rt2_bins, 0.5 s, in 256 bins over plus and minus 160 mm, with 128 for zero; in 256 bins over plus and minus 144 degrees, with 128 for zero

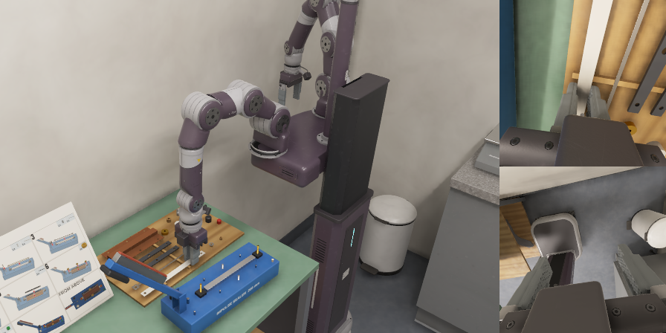R 303 -278 253, 0 0 -100, 0 -100 0, 94. L 88 517 28, 0 0 -100, 100 0 0, 18. Base. Camera -810 1409 1127, 52 -68 -51, -77 -63 5

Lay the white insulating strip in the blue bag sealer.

0 128 128 128 128 128 128 0 122 126 143 128 128 128 215 128 128 128
